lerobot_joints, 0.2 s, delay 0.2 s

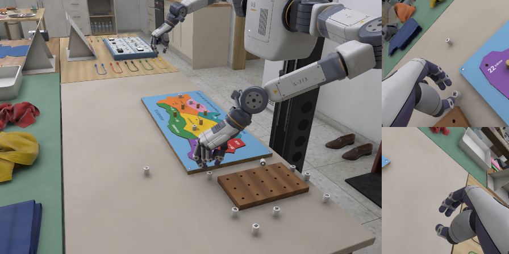R joints 69 108 -84 122 -106 40 -157, 399 -479 169, 0 0 -100, 100 0 0, 23, tips 15 28 124, 24 66 125, 6 66 125, -10 40 66, -21 40 59. L joints 86 80 -115 105 61 -28 30, 505 412 57, 0 0 -100, -98 20 0, 21, tips 15 -29 124, 24 -65 125, 6 -65 125, -10 -40 66, -21 -39 60. Torso joints 700. Base. Camera 823 1079 549, -32 -83 -46, -94 35 1
{"right_j1.pos": 68.6, "right_j2.pos": 107.7, "right_j3.pos": -83.7, "right_j4.pos": 122.1, "right_j5.pos": -106.3, "right_j6.pos": 39.5, "right_j7.pos": -157.0, "right_grip.pos": 24, "right_thumb_x.pos": 15.1, "right_thumb_y.pos": 28.0, "right_thumb_z.pos": 123.9, "right_index_x.pos": 24.3, "right_index_y.pos": 65.8, "right_index_z.pos": 124.8, "right_middle_x.pos": 6.4, "right_middle_y.pos": 65.7, "right_middle_z.pos": 124.9, "right_ring_x.pos": -10.2, "right_ring_y.pos": 40.1, "right_ring_z.pos": 66.1, "right_little_x.pos": -21.3, "right_little_y.pos": 39.6, "right_little_z.pos": 59.0, "left_j1.pos": 85.8, "left_j2.pos": 80.3, "left_j3.pos": -114.7, "left_j4.pos": 104.8, "left_j5.pos": 61.4, "left_j6.pos": -27.7, "left_j7.pos": 29.8, "left_grip.pos": 22, "left_thumb_x.pos": 14.9, "left_thumb_y.pos": -28.6, "left_thumb_z.pos": 123.9, "left_index_x.pos": 23.5, "left_index_y.pos": -65.1, "left_index_z.pos": 124.9, "left_middle_x.pos": 5.9, "left_middle_y.pos": -64.9, "left_middle_z.pos": 124.8, "left_ring_x.pos": -10.1, "left_ring_y.pos": -40.2, "left_ring_z.pos": 66.4, "left_little_x.pos": -21.5, "left_little_y.pos": -39.2, "left_little_z.pos": 59.9, "t1.pos": 700.2, "forward.pos": 0.0, "left.pos": 0.0, "turn_left.pos": 0.0}

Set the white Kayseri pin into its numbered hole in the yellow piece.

{"right_j1.pos": 68.6, "right_j2.pos": 107.7, "right_j3.pos": -83.7, "right_j4.pos": 122.1, "right_j5.pos": -106.3, "right_j6.pos": 39.5, "right_j7.pos": -157.0, "right_grip.pos": 24, "right_thumb_x.pos": 15.2, "right_thumb_y.pos": 27.5, "right_thumb_z.pos": 124.0, "right_index_x.pos": 24.4, "right_index_y.pos": 65.9, "right_index_z.pos": 124.8, "right_middle_x.pos": 6.3, "right_middle_y.pos": 66.5, "right_middle_z.pos": 124.9, "right_ring_x.pos": -10.3, "right_ring_y.pos": 40.0, "right_ring_z.pos": 66.1, "right_little_x.pos": -21.0, "right_little_y.pos": 39.6, "right_little_z.pos": 59.1, "left_j1.pos": 81.3, "left_j2.pos": 77.7, "left_j3.pos": -114.9, "left_j4.pos": 102.0, "left_j5.pos": 55.8, "left_j6.pos": -23.8, "left_j7.pos": 35.1, "left_grip.pos": 14, "left_thumb_x.pos": 14.9, "left_thumb_y.pos": -32.6, "left_thumb_z.pos": 123.9, "left_index_x.pos": 23.5, "left_index_y.pos": -62.1, "left_index_z.pos": 124.9, "left_middle_x.pos": 5.9, "left_middle_y.pos": -60.9, "left_middle_z.pos": 124.8, "left_ring_x.pos": -10.1, "left_ring_y.pos": -40.2, "left_ring_z.pos": 66.5, "left_little_x.pos": -21.2, "left_little_y.pos": -39.3, "left_little_z.pos": 60.0, "t1.pos": 700.2, "forward.pos": 0.0, "left.pos": 0.0, "turn_left.pos": 0.0}
